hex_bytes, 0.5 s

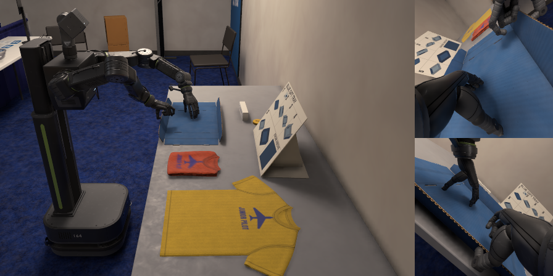R -204 767 1692, 25 97 2, 96 -26 8, 27, tips 13 12 91, 13 67 91, 5 37 63, -8 34 56, -18 33 50. L -97 796 1812, 2 100 -2, -43 3 90, 81, tips 12 9 103, 18 -90 104, 2 -92 105, -10 -90 103, -24 -88 86. Base. Camera 808, 0 46 89, 100 -1 0

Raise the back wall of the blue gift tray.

800800800800800800B168017F47F38008008008008008008008008008008008008008008008008008001A58008137EC80080080081D83980E800800800800800800800800800
